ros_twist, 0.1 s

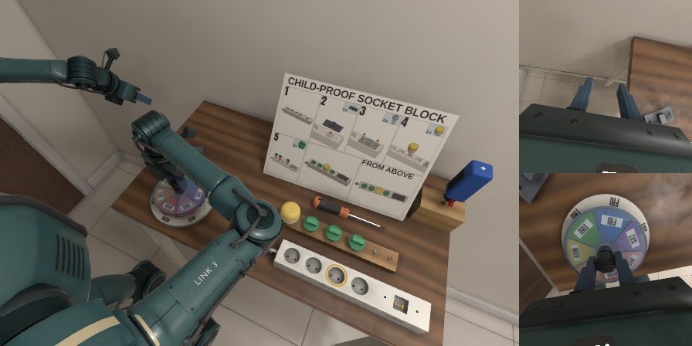R 380 61 79, 0 0 -100, 17 -99 0, 31. L 524 363 126, 58 9 -81, 15 -99 0, 42. Base. Camera 201 -364 692, 45 35 -82, 60 -80 -1

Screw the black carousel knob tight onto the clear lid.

right_twist: {linear: {x: 0.000, y: 0.001, z: 0.000}, angular: {x: -0.07, y: 0.01, z: -2.06}}
right_gripper: {position: 0.021}
left_twist: {linear: {x: 0.000, y: 0.000, z: 0.000}, angular: {x: 0.00, y: 0.00, z: 0.00}}
left_gripper: {position: 0.042}
cmd_vel: {linear: {x: 0.000, y: 0.000}, angular: {z: 0.00}}
